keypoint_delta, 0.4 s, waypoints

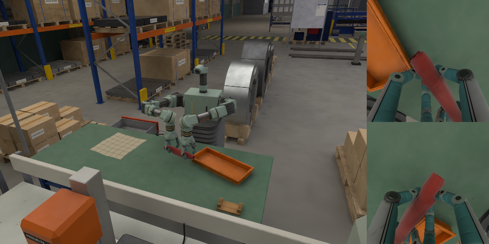R -107 879 1418, 0 100 1, 58 0 81, 18, tips 0 -22 146, 9 11 143, -9 11 143. L -1 880 1341, 0 100 0, -58 0 -81, 19, tips 0 24 146, 8 -11 142, -10 -12 142. Base. Camera 1814, -1 43 90, 100 3 0

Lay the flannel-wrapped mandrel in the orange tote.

R660489471506500516498500483t500517493i490489493m509488493 L636489444504500517496500484t500482493i493511494m509511494 B500500500
